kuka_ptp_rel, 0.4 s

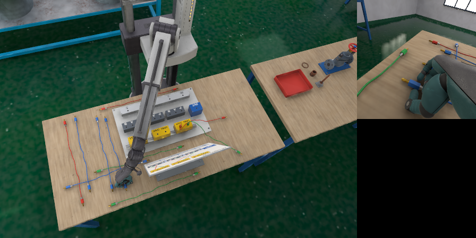R joints 31 72 285 146 33 -95, 778 -488 797, 44 0 -90, 7 -100 3, 9, tips 18 28 104, 17 68 105, 7 37 86, -8 31 78, -18 32 70. Torso joints 708. Base. Camera 1078 -397 2276, -38 23 -90, 35 93 9

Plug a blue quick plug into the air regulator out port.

GRIP(1.6)
SET_thumb({thumb_x 0.4, thumb_y 5.7, thumb_z 0.0})
SET_index({index_x 1.6, index_y -6.7, index_z -1.1})
